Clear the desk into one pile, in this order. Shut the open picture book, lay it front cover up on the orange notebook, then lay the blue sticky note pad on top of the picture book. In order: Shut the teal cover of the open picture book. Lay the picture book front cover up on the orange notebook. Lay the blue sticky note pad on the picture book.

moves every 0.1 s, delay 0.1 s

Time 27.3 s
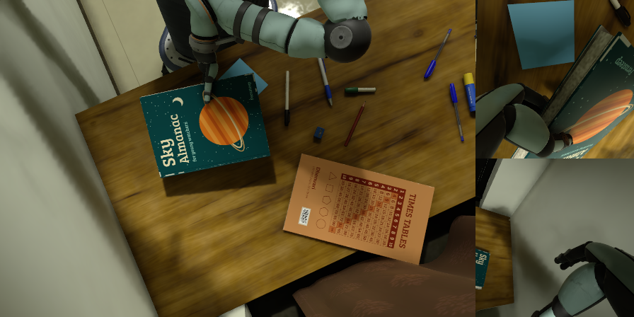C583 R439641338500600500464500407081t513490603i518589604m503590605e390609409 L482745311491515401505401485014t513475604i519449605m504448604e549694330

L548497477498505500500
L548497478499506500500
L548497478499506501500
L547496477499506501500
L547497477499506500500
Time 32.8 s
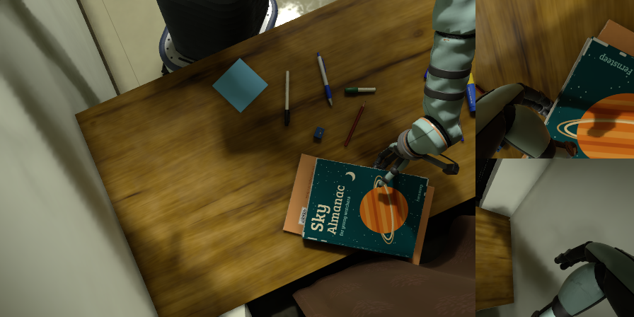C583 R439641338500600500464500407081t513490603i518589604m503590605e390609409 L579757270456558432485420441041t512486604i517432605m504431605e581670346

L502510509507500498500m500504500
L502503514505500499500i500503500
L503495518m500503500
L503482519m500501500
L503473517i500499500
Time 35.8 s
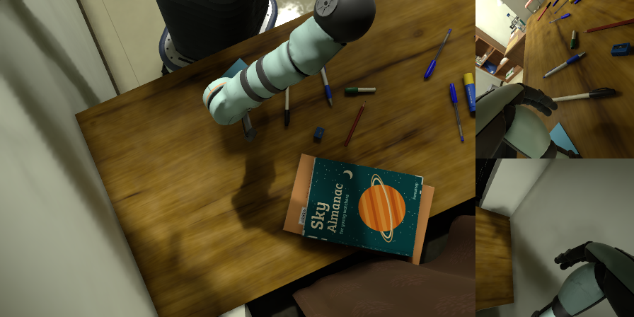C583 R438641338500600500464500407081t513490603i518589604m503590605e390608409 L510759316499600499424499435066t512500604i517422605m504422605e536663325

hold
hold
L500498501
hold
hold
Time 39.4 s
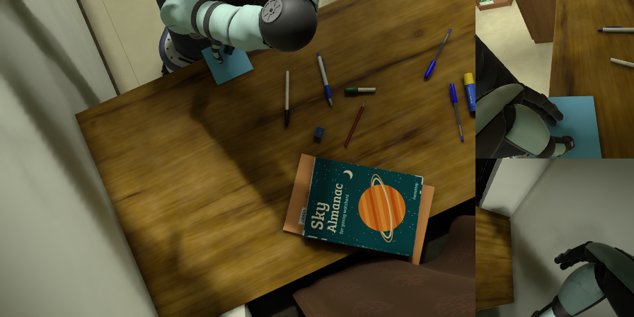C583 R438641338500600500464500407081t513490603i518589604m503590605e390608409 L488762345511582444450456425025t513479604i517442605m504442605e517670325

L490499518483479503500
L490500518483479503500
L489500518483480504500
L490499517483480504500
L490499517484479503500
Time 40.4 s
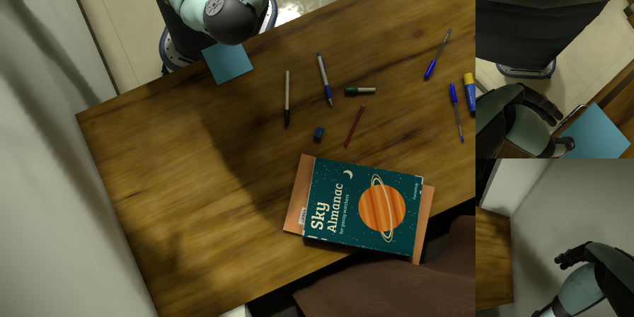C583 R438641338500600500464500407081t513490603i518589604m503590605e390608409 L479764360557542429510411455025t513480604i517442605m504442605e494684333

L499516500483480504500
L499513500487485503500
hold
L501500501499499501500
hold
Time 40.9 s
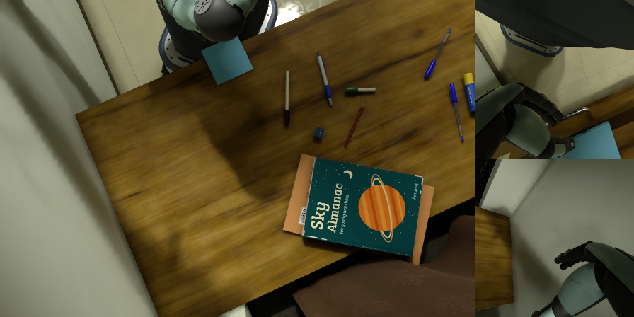C583 R438641338500600500464500407081t513490603i518589604m503590605e390608409 L479770361572530438523405480025t513480604i517442605m504442605e490691338

hold
hold
L507500494t500498500i500503500m500502500
L513501487t500496500i500505500m500505500
L515501485
L513501486t500499500i500501500m499500500
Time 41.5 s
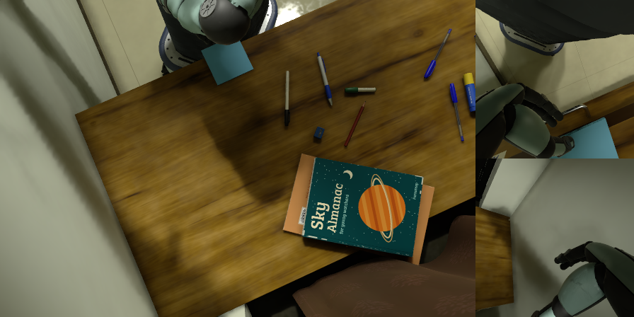C583 R438641339500600500464500407081t513490603i518589604m503590605e390608409 L482771358572531438523405480022t513478604i517444605m504444605e493691336

L509500492t500495499i500503499m500501499
Lt500499500i501500500m500501500
Lt500498500i500503500
Lt500494499i500505499m500503500
Lt500497500i500504500m500503500
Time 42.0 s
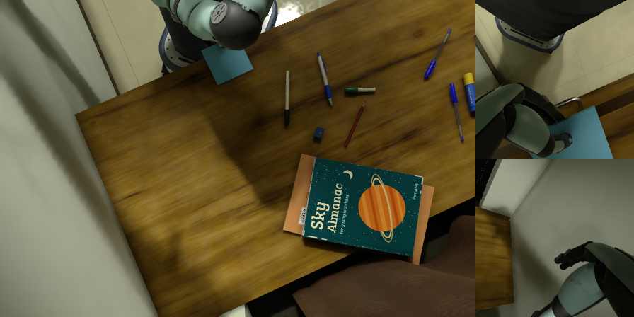C583 R438641338500600500464500407081t513490603i518589604m503590605e390608409 L486771354572531438523405480015t513475604i518447605m504447605e497690333

L500499500i500504500m500504500
Lt500499501m500504500
Lt500498501i500504500m500504500
Lt500497500i500504500m500505500
Lt500496500i500504500m500505500
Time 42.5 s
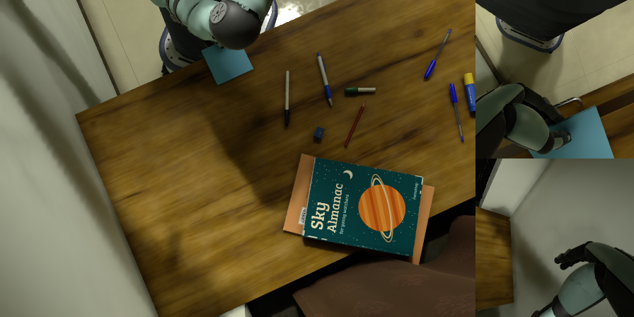C583 R438641338500600500464500407081t513490603i518589604m503590605e390608409 L485771354572531438523405480007t513471604i518453605m504451605e496690334

Lt500495500i500504500m500505500
Lt499500500i500500499m500506499
Lt500495498i500504498m500503498
Lt501489495i499508496m500504497
Lt502484493i499511495m500504497
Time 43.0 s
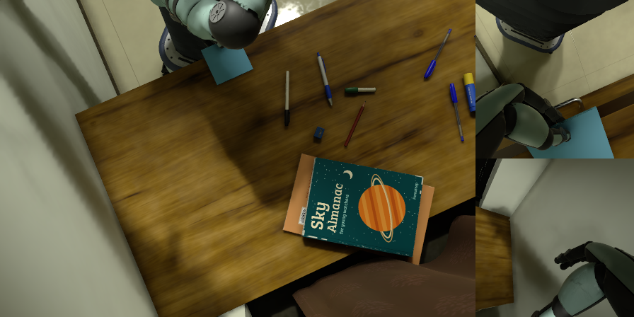C583 R438641339500600500464500407081t513490603i518589604m503590605e390608409 L485771354572531438523405480002t513469605i518455605m504454606e496690334

L501498500
L501495500t501486495
L501490500t501487495
L501485500t501489496i499510496
L502480500501501500500t501490496i499509497m500503499
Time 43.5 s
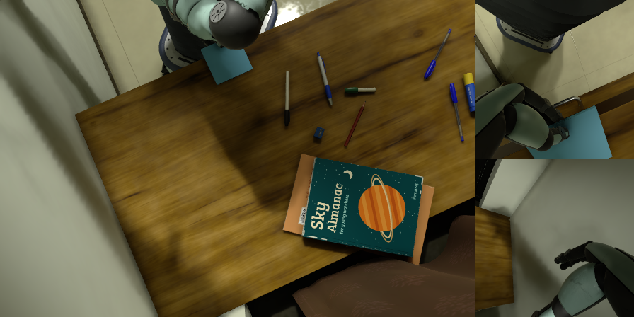C583 R438641338500600500464500407081t513490603i518589604m503590605e390608409 L485769354572531438523405480000t513467604i518456605m504454605e497688333

L504473497501503499500t501491497i499507497
L509469493501504499500t502491497m500502499
L519476483502505499500t502489496m500503499
L528485472502506499500t502487495i500507497
L535491465502506498500t503486495i500508497
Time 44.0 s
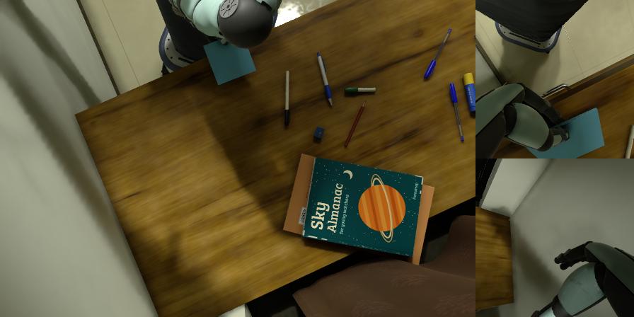C583 R438641339500600500464500407081t513490603i518589604m503590605e390608409 L490757350568532434521405476000t512468604i517457604m503455605e503676329

L537494463503507498500t503485494i499509496m500504498
L538495462503508499500t502487495i499508497m500503498e546477494
L538495462503508499500t502486494i499509496m500504498e546478498
L538494463502507498500t502487495i500508497m500503499e544481502
L537494462502507498500t503486494i499509496e543483505
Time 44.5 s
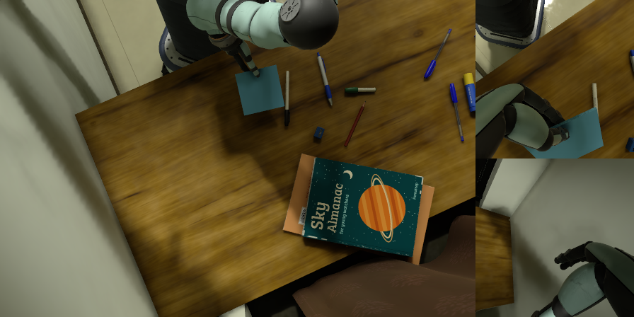C583 R439641338500600500464500407081t513490603i518589604m503590605e390609409 L509754329559535427516407468000t512467604i517457605m503455605e527664325

L537494462502508499500m501504498e544485508
L538495462503508499500e541487511
L538494462503508499500e539487513
L537495462502508499500e542498515
L537494462502507498500e546506518
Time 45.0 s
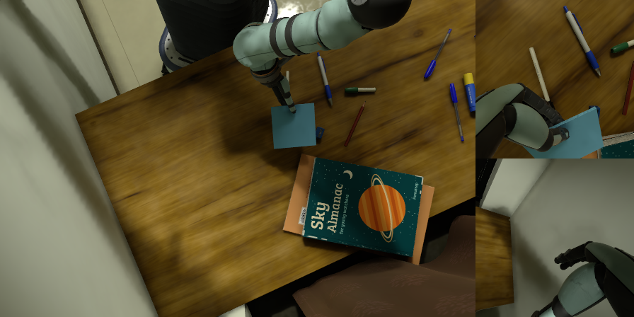C583 R439641338500600500464500407081t513490603i518589604m503590605e390608409 L530752307549538422509409461000t513467604i516457605m504455605e552656330

L537495462502507498500
L537494462502508499500e531504517
L537493462502508499500
L537493462502508499500
L536493462503508499500e512507507
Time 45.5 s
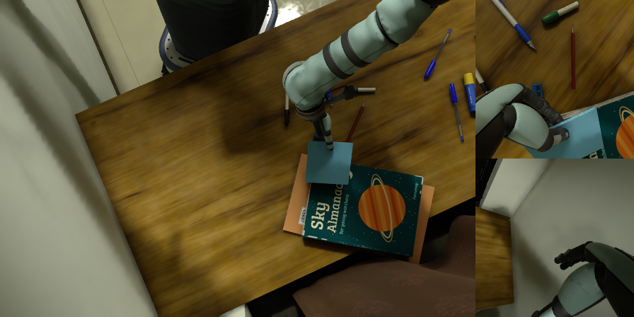C583 R439641338500600500464500407081t513490603i518589604m503590605e390609409 L551750285538542417501411455000t513467604i516457605m504455604e571658339

L536494462503508498500
L535495464502507498500
L528495470501506499500i500510496m500503499
L520495479501504500500
L509496490500502500500
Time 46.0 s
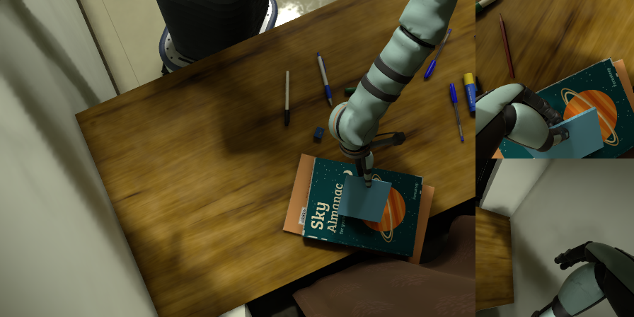C583 R439641338500600500464500407081t513490603i518589604m503590605e390609409 L570748265528545415492413451000t513467604i516457605m504455605e574661341

Lt502488495i501508496m500502499
L498498501t502490497i501507498m500501500
hold
L499499501i500506498
L499505501m500502499
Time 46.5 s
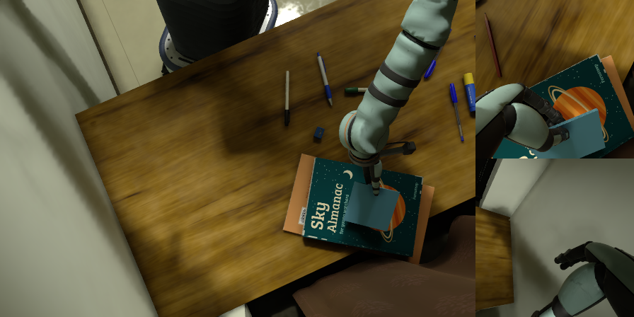C583 R439641338500600500464500407081t513490603i518589604m503590605e390609409 L573747262526546415491413451000t513468604i518457605m504454605e574662341

L499511502
L499514502
L500513502t502492497i499504498
L499507502t500497499i500502499m500501499
Lt500501500i500499500m500499500
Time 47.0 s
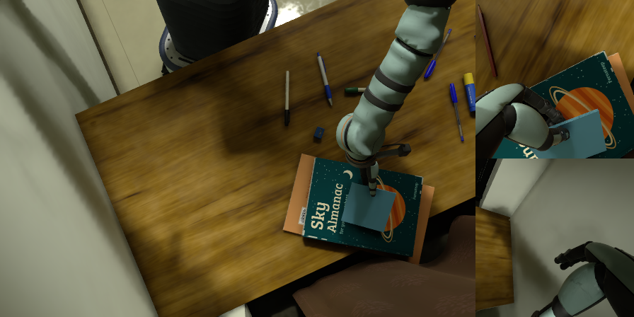C583 R439641338500600500464500407081t513490603i518589604m503590605e390609409 L573754262526545415491413451000t513468604i518457605m504454605e573666339

Lt500502500m500498500
Lt500502500i500498500m500497501
Lt500502500i500498500m500497500
L500498501t500504500i500494500m500495500
Li500494500
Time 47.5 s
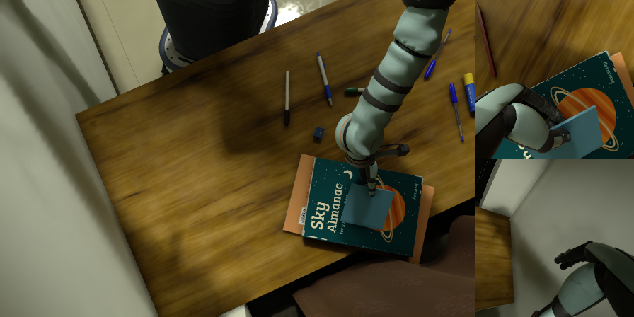C583 R439641338500600500464500407081t513490603i518589604m503590605e390609409 L572754262526545415491413451005t513470604i519454605m504451606e573666339

Lt500502500i499495500
hold
L499498502501500499500t500502500i499497500m500498500
L500497502507500498500t500505500i500495500m500495500
L500497502514500497500
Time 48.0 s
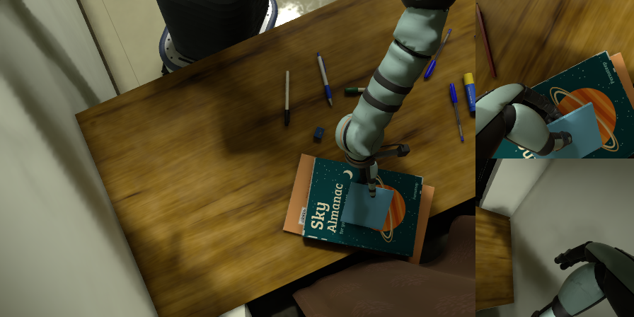C583 R439641338500600500464500407081t513490603i518589604m503590605e390609409 L572755262526546415491414450013t513473604i518447605m504447605e572666339

L499498502517500497500t500504500
L499500502517500497500
L499503502517500497500
L500506503516500497500
L500507507513500498500
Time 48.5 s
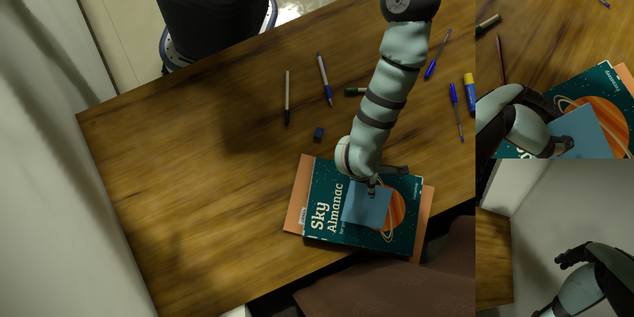C583 R439641338500600500464500407081t513490603i518589604m503590605e390609409 L573756263529568432487433427023t513478604i518443605m504443605e564669333

L501505512509500498500t500503500i500497500m500498500
L502497515t500508500i500492500m500492500
L502488518t500513500i500487500m500486500
L503475519
L504463521m500493500
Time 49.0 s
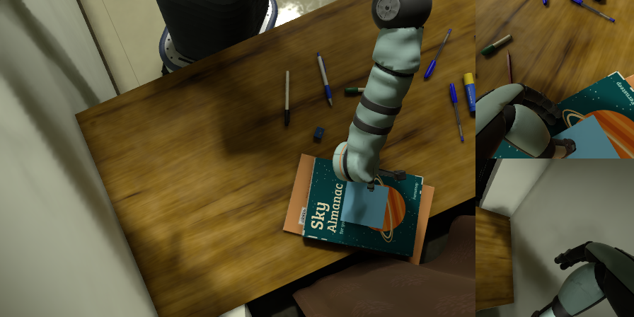C583 R439641338500600500464500407081t513490603i518589604m503590605e390609409 L574757269531576442485444419036t512485604i518436606m504436605e564669333

L505460526
L507461531e529474527
L509463534501500500500e533482533
L509465535
L508472530
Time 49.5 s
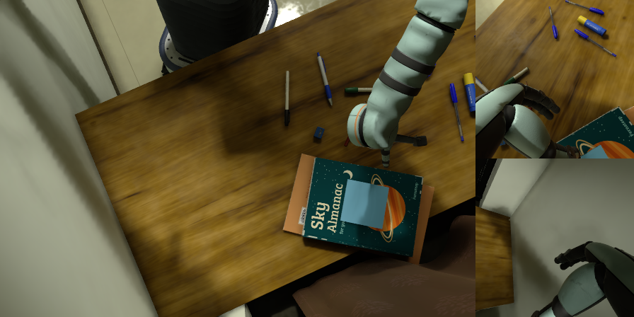C583 R439641338500600500464500407081t513490603i518589604m503590605e390609409 L577738284531576442485444419050t512492604i518430605m504429605e579654347

L505480522
L502489511
hold
hold
L500498501
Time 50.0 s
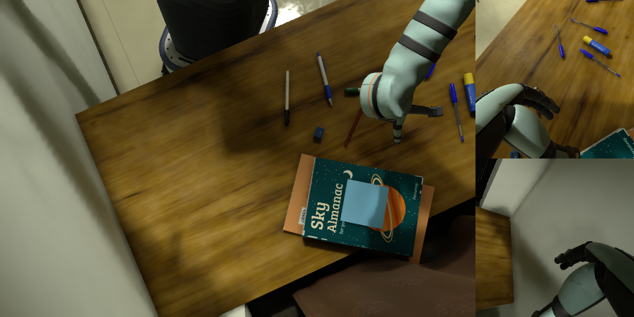C583 R439641338500600500464500407081t513490603i518589604m503590605e390609409 L580730293531576442485444418050t512492604i518430605m504429605e586651357

hold
hold
L500497503
hold
L499497502
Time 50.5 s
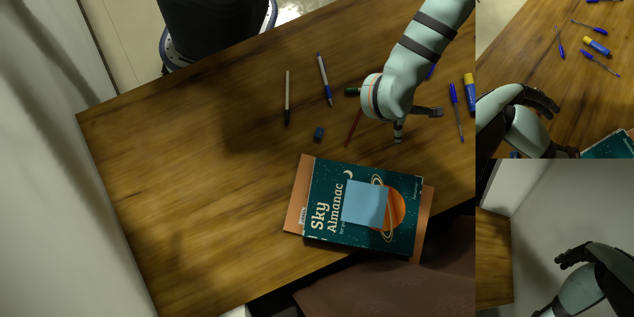C583 R439641338500600500464500407081t513490603i518589604m503590605e390609409 L580729293531576443485444418050t512492604i518430605m504429605e587651357

hold
hold
hold
hold
hold
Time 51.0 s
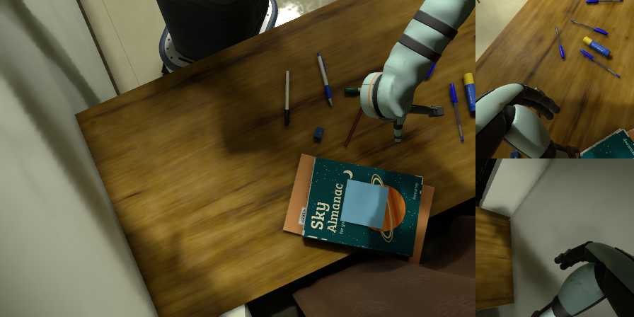C583 R439641338500600500464500407081t513490603i518589604m503590605e390609409 L580729293531576443485444418050t512492604i518430605m504429605e587651357

hold
hold
hold
hold
hold
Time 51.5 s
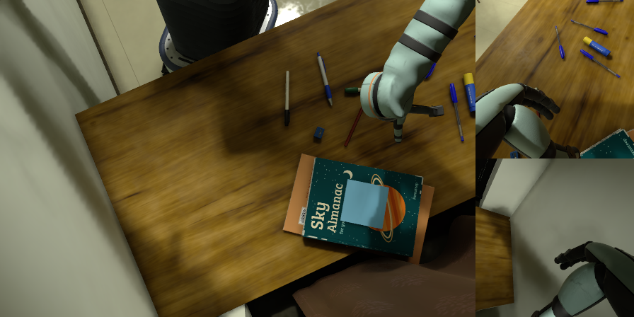C583 R439641338500600500464500407081t513490603i518589604m503590605e390609409 L580729293531576443485444418050t512492604i518430605m504429605e587651357

done
